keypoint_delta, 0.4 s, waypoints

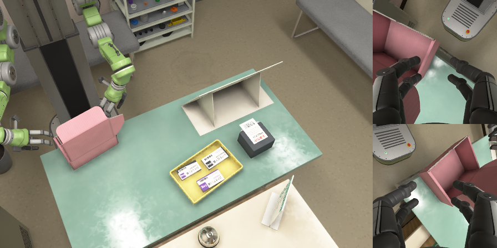R -558 1282 708, 52 79 32, 84 -54 -3, 64, tips 18 -40 147, 18 40 146, -18 40 147, -18 -41 146. L -298 1284 880, -32 94 -11, 46 26 85, 52, tips 19 34 146, 18 -34 147, -18 -34 146, -18 34 146. Base. Camera 2266, 2 85 53, 100 -3 0

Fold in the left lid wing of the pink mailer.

R548495549439521417455555481t500499500i500500500m500500500r500500500 L576499528417471468473461464t500501501i500500500m500500500r500500500 B500500500
